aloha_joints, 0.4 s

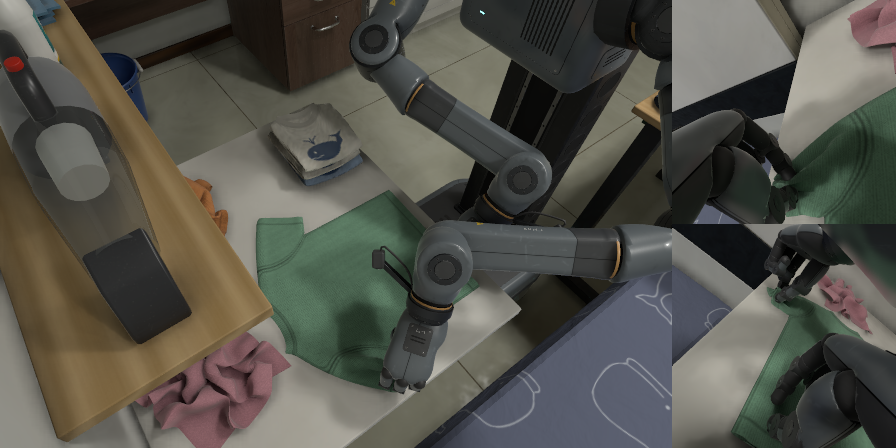R joints 62 -2 -89 88 23 -94 109, 413 223 757, 0 1 -100, 100 -6 0, 0, tips 17 35 122, 25 59 123, 6 44 73, -13 40 65. L joints 27 52 -45 102 19 -78 85, 603 291 756, -1 -1 -100, -82 -57 1, 0, tips 17 -39 120, 24 -55 121, 6 -44 68, -13 -40 60. Torso joints 580. Base. Camera 816 426 1496, -33 -47 -82, -82 58 0
[0.472, 0.916, -0.793, 1.774, 0.340, -1.363, 1.476, 0.00, 0.017, -0.039, 0.120, 0.024, -0.055, 0.121, 0.006, -0.044, 0.068, -0.013, -0.040, 0.060, 1.082, -0.037, -1.558, 1.531, 0.408, -1.637, 1.910, 0.00, 0.017, 0.035, 0.122, 0.025, 0.059, 0.123, 0.006, 0.044, 0.073, -0.013, 0.040, 0.065, 0.580, 0.000, 0.000, 0.000]

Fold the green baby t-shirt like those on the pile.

[0.495, 0.935, -0.819, 1.766, 0.360, -1.347, 1.490, 0.00, 0.020, -0.061, 0.111, 0.022, -0.033, 0.111, 0.006, -0.045, 0.064, -0.013, -0.041, 0.058, 1.112, -0.029, -1.570, 1.528, 0.440, -1.618, 1.925, 0.00, 0.019, 0.059, 0.113, 0.023, 0.037, 0.114, 0.006, 0.044, 0.071, -0.013, 0.040, 0.063, 0.580, 0.000, 0.000, 0.000]
